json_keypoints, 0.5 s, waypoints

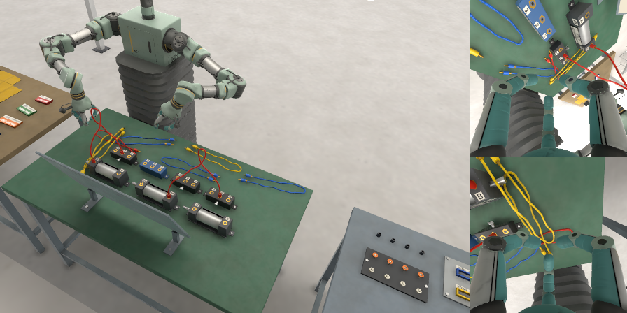R 527 -46 166, 0 0 -100, -72 -69 0, 28, tips 0 -22 133, 19 11 133, -19 11 132. L 431 334 241, 18 -51 -84, 96 -10 27, 41, tips 0 28 146, 25 -14 147, -25 -15 146. Base. Camera 1342 1115 1234, -64 -28 -71, -45 89 6
{"right": {"points": [527.4, -45.4, 285.7, 544.6, -28.9, 165.6, 509.9, -62.2, 165.7], "thumb": [0.0, -22.1, 132.7], "index": [19.2, 10.7, 132.7], "middle": [-19.1, 11.3, 132.4]}, "left": {"points": [409.2, 395.2, 341.8, 460.1, 330.9, 249.1, 401.8, 336.8, 232.9], "thumb": [0.0, 28.3, 146.2], "index": [24.5, -14.3, 146.9], "middle": [-24.5, -14.6, 146.1]}, "base": [0.0, 0.0, 0.000]}

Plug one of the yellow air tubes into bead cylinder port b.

{"right": {"points": [529.0, -26.6, 180.8, 546.5, -10.4, 60.7, 510.9, -42.8, 60.8], "thumb": [0.0, -22.0, 132.7], "index": [19.2, 10.6, 132.8], "middle": [-19.2, 11.3, 132.3]}, "left": {"points": [408.9, 394.9, 341.9, 459.5, 330.6, 249.1, 401.8, 336.5, 233.1], "index": [24.5, -14.2, 147.0], "middle": [-24.6, -14.5, 145.9]}, "base": [0.1, -0.2, 0.000]}
